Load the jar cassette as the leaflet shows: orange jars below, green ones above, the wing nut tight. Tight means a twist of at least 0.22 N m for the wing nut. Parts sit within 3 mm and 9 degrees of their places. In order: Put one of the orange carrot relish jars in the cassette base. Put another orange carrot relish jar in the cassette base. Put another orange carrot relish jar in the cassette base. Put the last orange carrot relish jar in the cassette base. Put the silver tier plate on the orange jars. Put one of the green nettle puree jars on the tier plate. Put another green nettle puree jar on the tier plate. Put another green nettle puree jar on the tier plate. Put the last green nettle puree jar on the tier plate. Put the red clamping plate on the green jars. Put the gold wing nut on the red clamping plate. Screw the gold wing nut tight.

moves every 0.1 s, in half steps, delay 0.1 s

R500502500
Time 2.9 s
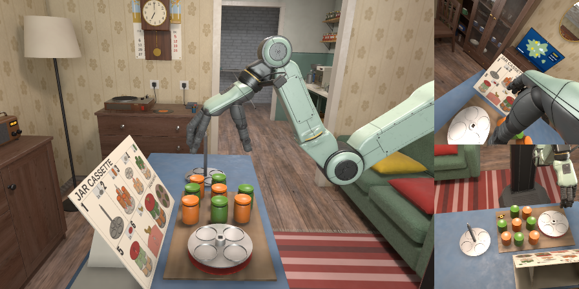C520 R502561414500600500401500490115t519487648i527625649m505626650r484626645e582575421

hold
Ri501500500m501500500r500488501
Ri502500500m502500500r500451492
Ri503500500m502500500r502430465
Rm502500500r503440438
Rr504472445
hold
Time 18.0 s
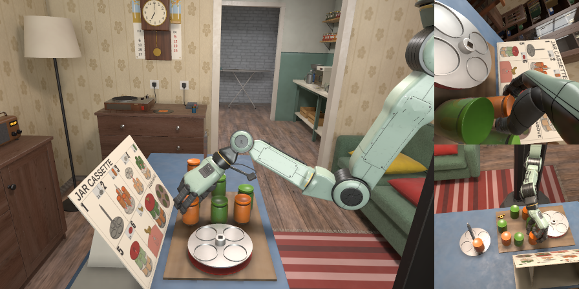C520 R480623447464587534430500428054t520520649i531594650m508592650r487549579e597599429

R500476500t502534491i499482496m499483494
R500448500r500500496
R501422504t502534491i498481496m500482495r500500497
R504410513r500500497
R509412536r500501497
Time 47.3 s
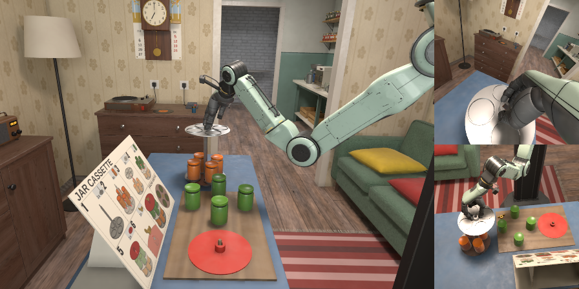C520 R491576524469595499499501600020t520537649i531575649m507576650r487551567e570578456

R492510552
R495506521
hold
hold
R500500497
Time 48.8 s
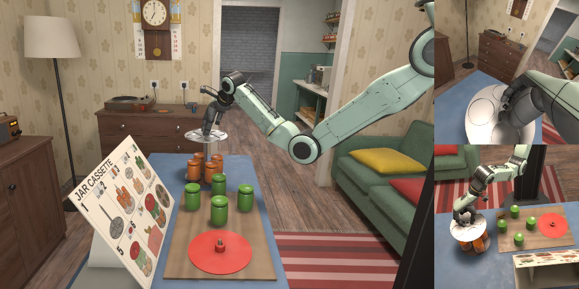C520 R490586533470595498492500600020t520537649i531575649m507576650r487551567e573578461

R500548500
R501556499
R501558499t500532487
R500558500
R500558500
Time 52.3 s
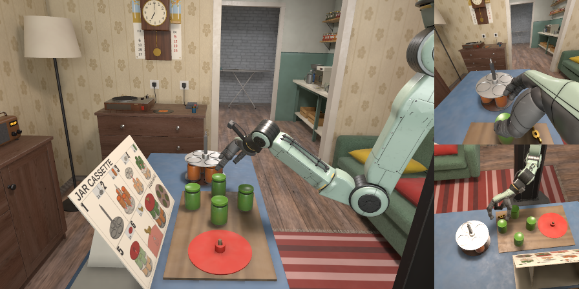C520 R505606492438577516524499597065t520514648i531599650m508598650r487548579e610602427

hold
hold
hold
R500502500
R500510500
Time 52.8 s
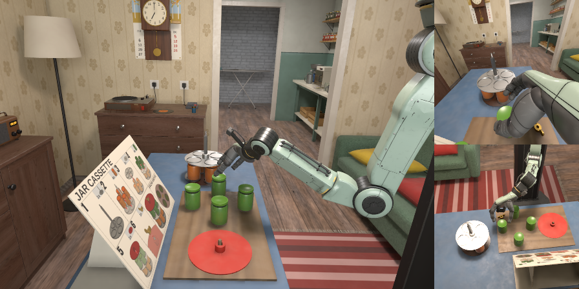C520 R504610490438577516524500597065t520514648i531599650m508598650r487548579e612603426

R499534499
R499556499500502500500
R500558500
R501548499t500503500i500498500m500498500
R501530499t500506500i500495500m500495500
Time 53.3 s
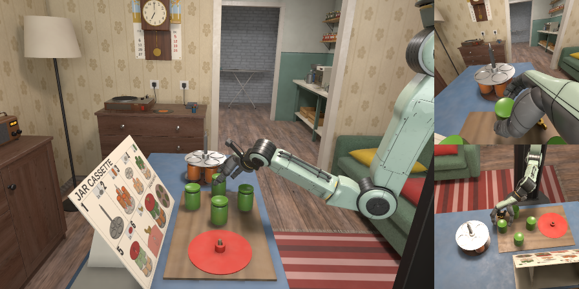C520 R504620490438577516525500597065t520514648i531599650m508598650r487548579e614603425

R500512500i500495500m500495500
Rt500505500i500495500m500495500
Rt500503500i500495500m500495500
Rt500499500i500495500m500499500
Ri500495500
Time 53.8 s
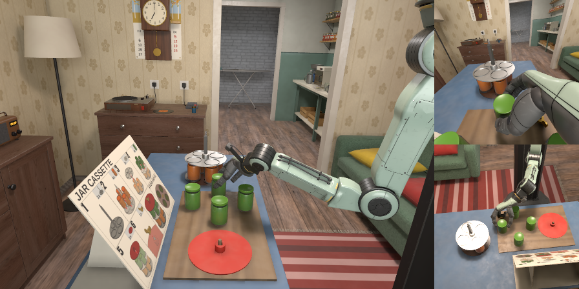C520 R504623490438577516525500597053t520520648i531591650m508593650r487548579e615603425

Rt500501500i499500500m500498499
Rt501515498i499494499m500492498r500500498
Rt502528495i499488498m500486497r500500496
Rt502534492i499483496m499483495
R500484500r500500496
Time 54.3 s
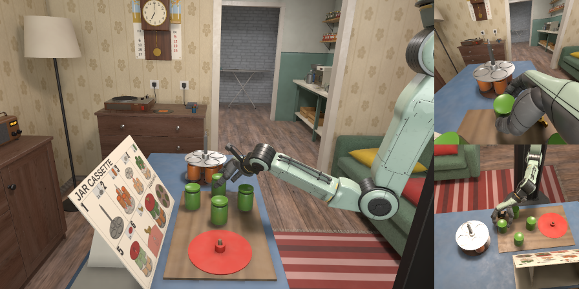C520 R504623490438577516525500597050t520521648i531589650m508592650r487548577e615603425

R500458500t502534491i498482496m499481495r500500497
R498430510t503534491r500500497
R500410523r500501497
R497408542i498484497m500482495r500501497
R492420564
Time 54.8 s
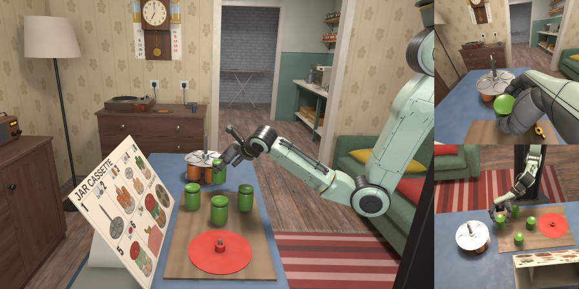C520 R504606493438576516525500597049t519521648i531588650m507591650r487549572e610602427

R485438579r500501497
R477456589
R473474587500500500500
R473488579r500502499
R482496553
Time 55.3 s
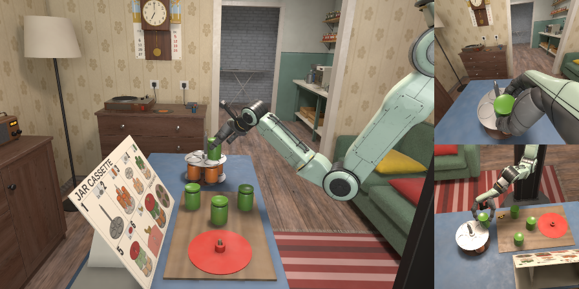C520 R498593516438577515524501597049t519522648i531588650m507591650r487550568e596597439

hold
R500500500
hold
hold
hold
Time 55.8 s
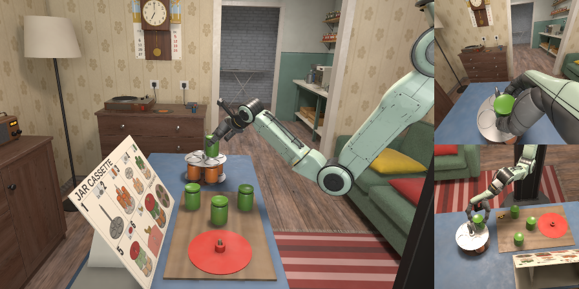C520 R497593520438577516524500597049t519522648i531588650m507591650r487552568e592595442

R496522499
R494540497
R497538497
R500524500501500501500
R500514500
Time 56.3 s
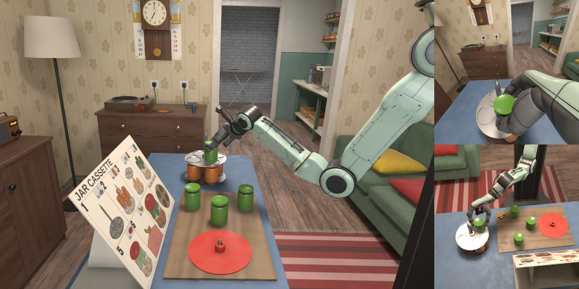C520 R496599520438577516525500597049t519522648i531588650m507591650r487552568e594596441

hold
hold
hold
R500502500
R503498500
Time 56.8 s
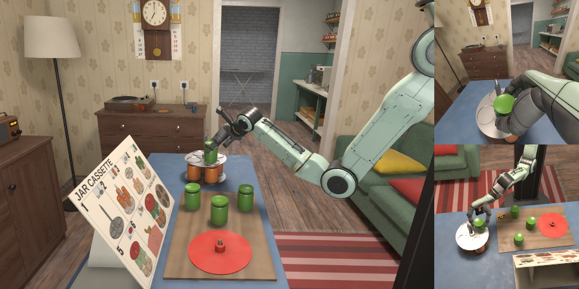C520 R496599520437576516524500597049t520522648i531588650m507591650r487552568e595596441

R503496500
R504498501
R503502500
R501506499
R500508500
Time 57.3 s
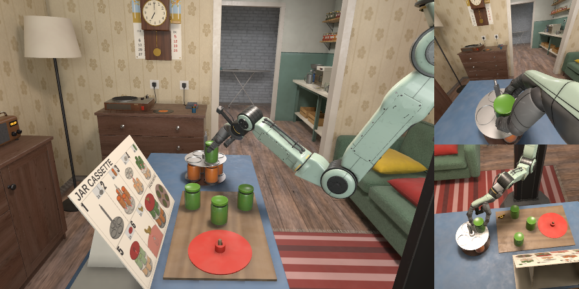C520 R496599520437576516524500597049t520522648i531588650m507591650r487552568e595596441

R500506500
hold
hold
Rt501518497i499491499m500491498
Rt500499500i500499500m500499500
Ri500501500m500501500
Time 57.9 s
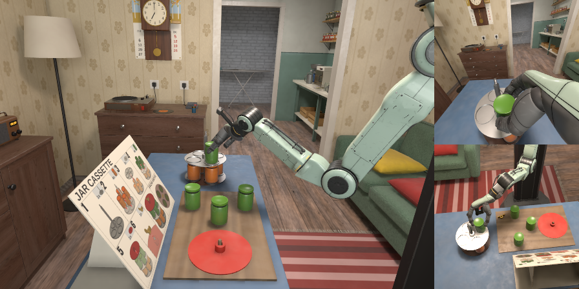C520 R496600520437576516524500597050t520521649i531589650m507591650r487552568e595596440

hold
Rt500501500i500501500m500501500
Rt500500499i500501500m500501500
Rt500496500i500505500m500505500r500500501
Rt500492500i500510500m500509500r500498505
R500498500i500508500m501507500r500497508
R500484500t500497500i500504499m501502499r500497508
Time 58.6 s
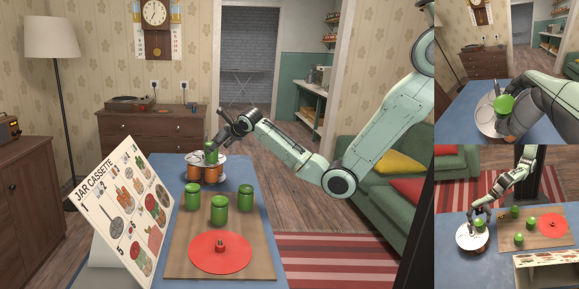C520 R496600520437576516524500597062t519516648i531595650m507598650r487551569e595596440

R500462500m500498500r500499506
R502444487499496499500t500501500i500499500m500498500r500500504
R503434469499492496500t500501500
R505444445499488493500
R507472418497482489500
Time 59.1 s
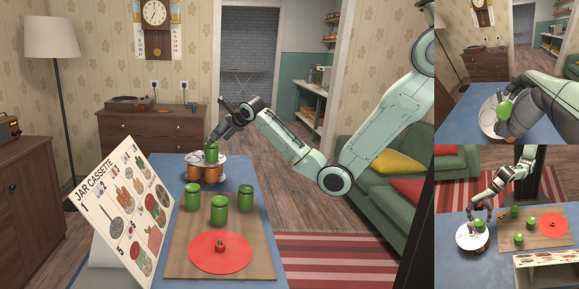C520 R497588517438577514522500598067t519513648i531599650m508599650r487549579e592595442

R507500404497476483500
R507518404497474483500
R506528405497472483500
R506534405499470482500
R507536404500470480500
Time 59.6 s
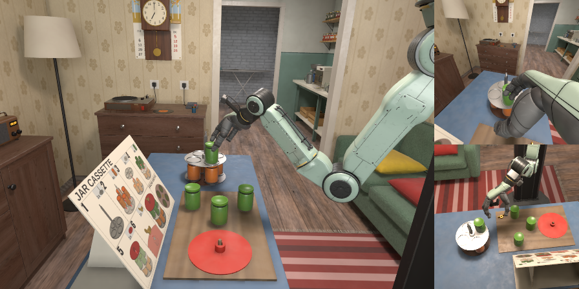C520 R499588492448585501501500600066t519513648i531598650m508599650r487549579e594597435

R507538404502470482500
R507538404502470482500
R506538405502472482500
R507540407503472483500
R508544408503474486500
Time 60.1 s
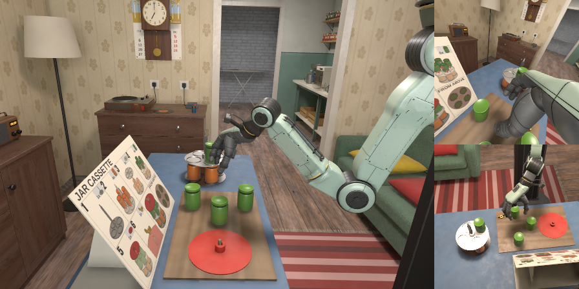C520 R502597466464593491474499597066t519513648i531598650m508599650r487549579e600600427

R508550422502478487500
R505552445503482489500
R503542469502488493500
R500520489
hold
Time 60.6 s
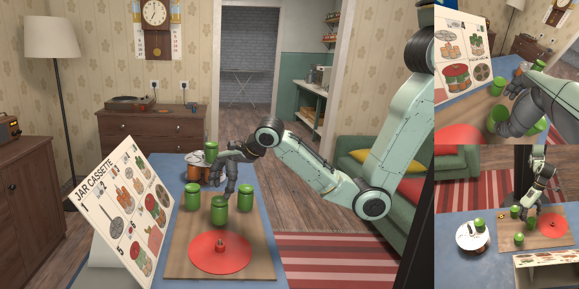C520 R504609447477597489457500590066t519513648i531598650m508599650r487549579e607602422

R500502500
hold
R500520500
R500548500
R500560500
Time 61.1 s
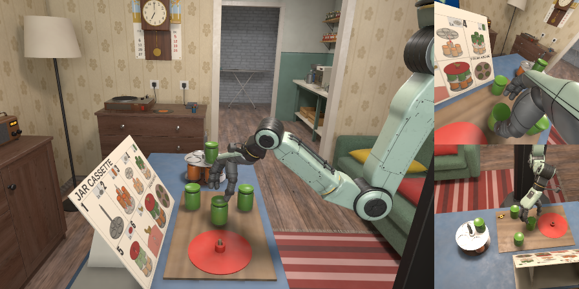C520 R504611447477597489456500590066t519513648i531598650m508599650r487549579e608602422

R500554500t500501500
R500538500t500504500i500496500m500496500
R500518500t500505500i500495500m500495500
R500508500t500505500i500495500m500495500
Rt500504500i500495500m500495500
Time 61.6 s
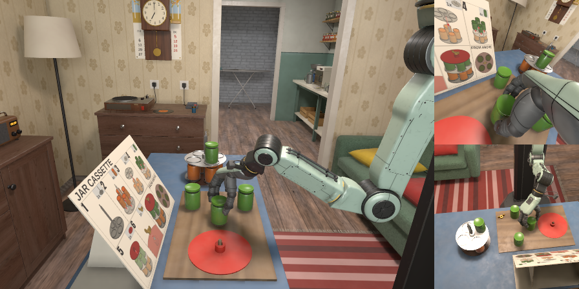C520 R504622447477597488456500590060t519516648i531595650m508596650r487549579e613603421

Rt500504500i500495500m500495500
Rt500504500i500495500m500495500
Rt500506499m500497499
Rt501519497i499491498m500492497r500500497
Rt503532493i498485497m500486495
R500484500t503534492i498484496m499484495r500500496
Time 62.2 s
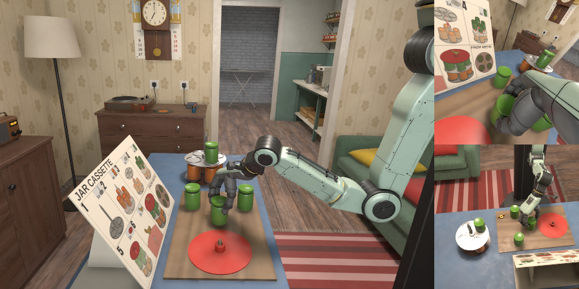C520 R504623447477597488456500590051t519520648i531590650m508591650r487549578e613603421

R500458500t503535491i498482496m499483495r500500497
R494432511r500500497
R487416527r500500497
R477418548r500501497
R468430565500500500500
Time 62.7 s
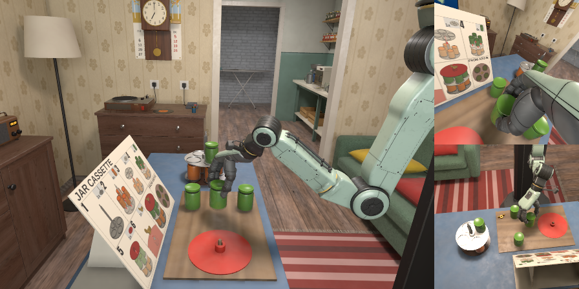C520 R502607451477597488456500590049t520521648i531590650m507590649r487549573e606602423

R465440573500502500500r500501497
R464448574500506500500
R462454579501512501500r500501497
R461458583501520501500
R461462586500526500500
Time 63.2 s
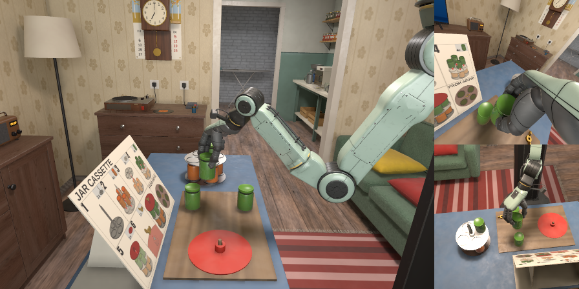C520 R492592472476596490462500593049t520521648i531590650m507590649r487551568e587594432

R462466587501530499500
R465470590503532500500
R466476591501532501500
R467480593501534501500
R469484594501534501500
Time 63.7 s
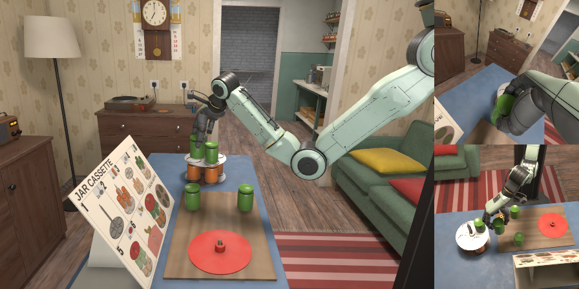C520 R482584497475597496490501599049t520521648i531590650m507590649r487551568e570582443

R472488597504534501500
R476494599504534501500
R482502599501534501500
R490510599501532501500
R504520596503530500500
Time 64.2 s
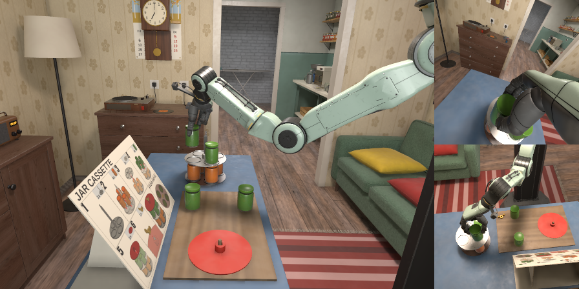C520 R475583528475597505525501597049t520521648i531590650m507590649r487551568e556563458

R517532592503528500500
R529540573501522501500
R540542547501514501500
R534532523
R514514506
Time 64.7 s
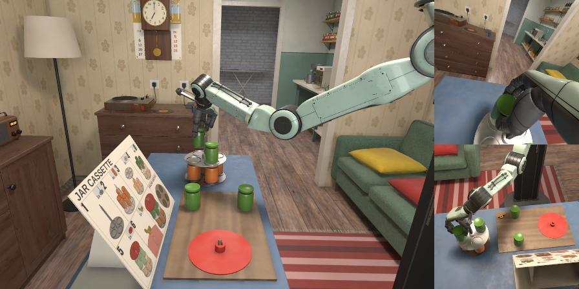C520 R482592545477597509540501591049t520521648i531590650m507590649r487551568e557559465

hold
R499502499
hold
R500514500501502501500t501534491r500501499
R497532500
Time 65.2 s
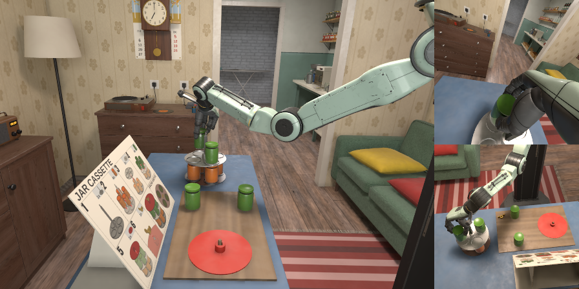C520 R482593545476597510541500591049t520521648i531590650m507590649r487551568e558560465

R499540499
R497530500
R500516500
hold
hold
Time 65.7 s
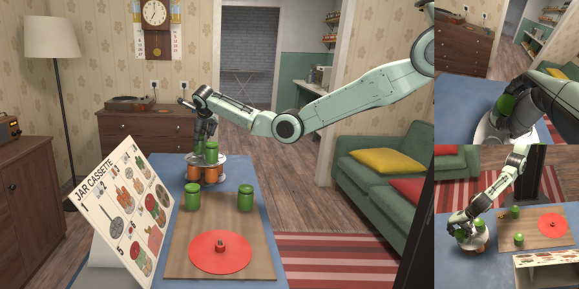C520 R482600545476596511541500591049t519522648i531589650m507590649r487552567e559562464

hold
Rt503533492i498483497m501484496
R500504500t501516498i499492499m500492499
R500502500t500499500i500499500m499500500
Ri500500499m499500500
Ri500501500m500501500
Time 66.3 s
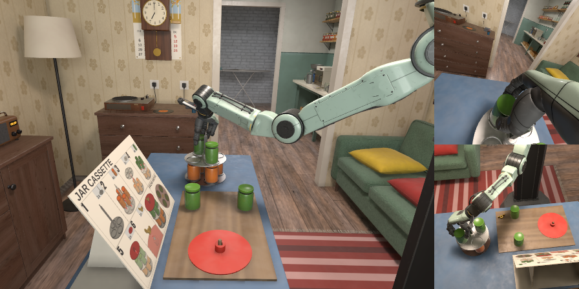C520 R482600545476596511541500591051t519520649i531590650m507591650r487552567e559562464

Rt500501500i500501500
Rt500499500i500502500m500502500
Rt500495500i500505500m500505500r500499501
R500486500t501492500i500508500m501510500r500498506
R500458497t501494500i500506500m501506500r500497509
R493436482501498501500t501498500i500502500m501502500r500498509
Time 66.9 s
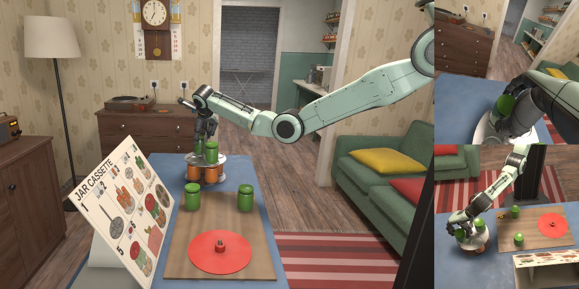C520 R482598545476596511541500591066t519513649i531598650m508599650r487550570e558561464

R486430457501496501500t500501500r500499506
R481442432503490506500r500500504
R476464412504484510500m500499500
R480492399504480513500
R486510397503478514500
